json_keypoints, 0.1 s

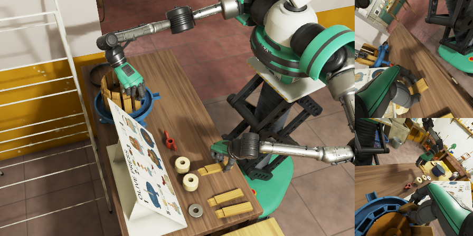R 582 -135 169, 0 -2 -100, -38 93 -2, 14, tips 15 31 124, 24 61 125, 7 60 126, -10 43 56, -22 42 51. L 415 224 65, 18 9 -98, 11 99 11, 24, tips 15 -27 124, 24 -66 126, 7 -66 125, -10 -42 56, -22 -41 51. Base. Camera 877 710 1018, -33 -59 -74, -88 47 2
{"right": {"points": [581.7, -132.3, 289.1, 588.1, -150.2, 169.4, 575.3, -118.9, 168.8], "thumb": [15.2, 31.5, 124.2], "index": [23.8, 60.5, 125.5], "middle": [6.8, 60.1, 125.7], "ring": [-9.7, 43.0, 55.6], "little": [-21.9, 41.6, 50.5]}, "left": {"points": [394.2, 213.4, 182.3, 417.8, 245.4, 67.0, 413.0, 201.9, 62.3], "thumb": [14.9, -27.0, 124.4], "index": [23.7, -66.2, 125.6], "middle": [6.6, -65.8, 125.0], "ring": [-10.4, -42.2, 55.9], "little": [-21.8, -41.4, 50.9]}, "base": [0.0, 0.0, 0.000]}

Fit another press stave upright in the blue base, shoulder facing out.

{"right": {"points": [582.0, -132.3, 297.7, 589.6, -153.1, 178.0, 574.3, -115.9, 177.4], "thumb": [15.3, 27.5, 124.2], "index": [23.8, 64.5, 125.5], "middle": [6.8, 64.0, 125.7], "ring": [-9.9, 43.2, 55.5], "little": [-21.1, 40.8, 51.2]}, "left": {"points": [391.7, 172.2, 190.0, 428.2, 204.6, 79.4, 427.0, 175.6, 74.4], "thumb": [15.1, -36.0, 122.4], "index": [23.0, -61.3, 124.5], "middle": [6.4, -61.7, 123.6], "ring": [-10.6, -42.5, 55.6], "little": [-21.4, -41.4, 50.9]}, "base": [0.1, 0.1, 0.000]}
